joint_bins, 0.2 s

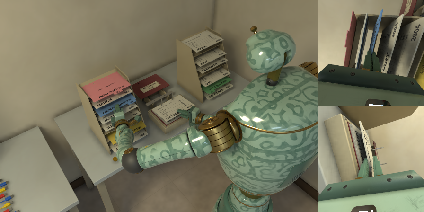R joints 43 11 -94 60 -51 -56 -124, 551 4 866, 93 36 -11, 12 0 99, 13. L joints 55 54 -83 76 74 34 74, 642 333 1037, 94 -33 1, 0 -1 -100, 1. Torso joints 425. Base. Camera -390 722 2041, 62 -38 -69, -57 -82 -6

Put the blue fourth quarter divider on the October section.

128 128 128 129 128 127 127 31 128 129 128 129 128 128 127 0 128 128 128 128
